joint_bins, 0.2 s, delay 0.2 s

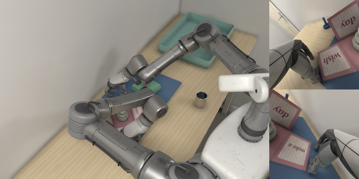R joints 91 41 -112 90 71 -14 36, 737 -45 813, 4 4 -100, 63 78 6, 18, tips 16 26 122, 17 75 124, 7 47 80, -11 43 72. L joints 86 29 -93 106 -106 110 -13, 472 98 813, 2 7 -100, -30 -95 -7, 18, tips 16 -26 122, 17 -75 124, 7 -47 81, -11 -43 72. Torso joints 642. Base. Camera -59 542 1850, 52 -47 -71, -68 -74 -1

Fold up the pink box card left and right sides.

126 130 130 131 117 125 137 46 128 128 128 128 128 128 128 128 128 128 128 128 134 127 123 125 134 122 129 46 128 128 128 128 128 128 128 128 128 128 128 128 127 128 128 128
